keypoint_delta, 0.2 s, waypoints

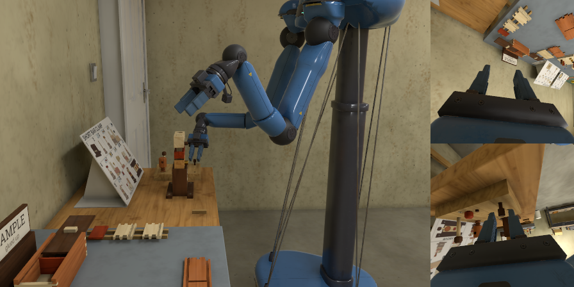R -96 476 1747, -16 69 -71, 98 0 -22, 28. L -86 153 1098, -65 64 -41, 53 -1 -85, 52. Base. Camera 540, 0 23 97, 100 0 0

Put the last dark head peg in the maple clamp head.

R500500500526501494473501506 L500500500 B500500500
